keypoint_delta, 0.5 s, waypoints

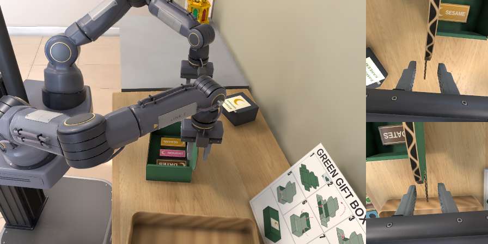R 99 660 622, 0 100 0, 100 0 1, 36. L 96 660 934, 0 100 0, -100 0 0, 36. Base. Camera 842, 6 65 76, 100 -9 0

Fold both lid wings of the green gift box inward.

R500500500536500501464499500 L500500500536499500464499500 B500500500
